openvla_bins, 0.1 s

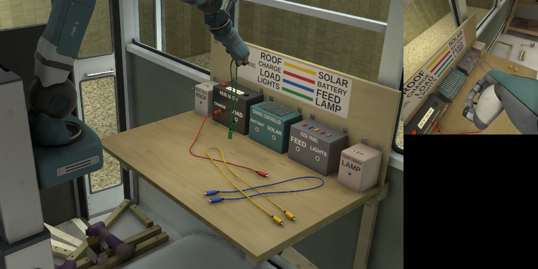R 105 -228 1570, 0 31 95, 64 73 -24, 0, tips 17 36 106, 20 48 107, 7 45 63. Base. Camera 806, 1 -90 -44

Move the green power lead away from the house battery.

125 131 121 127 132 129 0 128 128 128 128 128 128 128 128 128 128 128 128
